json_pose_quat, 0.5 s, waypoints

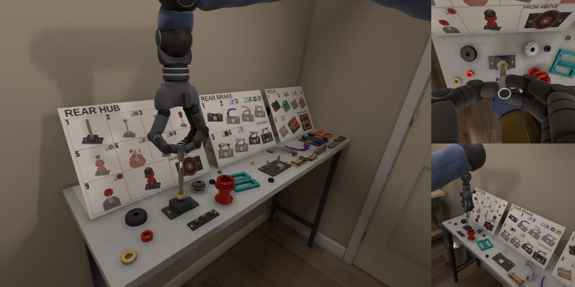R 823 -286 183, -6 -1 -100, -48 -87 3, 8, tips 0 -18 158, 15 12 160, -15 14 160. Base. Camera 548 162 421, 34 -86 -38, -92 -39 7
{"arm": {"position": [0.823, -0.286, 0.183], "rotation": [0.010, 0.968, -0.250, -0.028], "gripper": 0.008, "thumb": [0.000, -0.018, 0.158], "index": [0.015, 0.012, 0.160], "middle": [-0.015, 0.014, 0.160]}, "base": [0.000, 0.000, 0.000]}

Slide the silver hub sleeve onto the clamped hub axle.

{"arm": {"position": [0.822, -0.287, 0.133], "rotation": [0.013, 0.968, -0.250, -0.027], "gripper": 0.000, "thumb": [0.000, -0.016, 0.157], "index": [0.015, 0.010, 0.159], "middle": [-0.015, 0.011, 0.159]}}
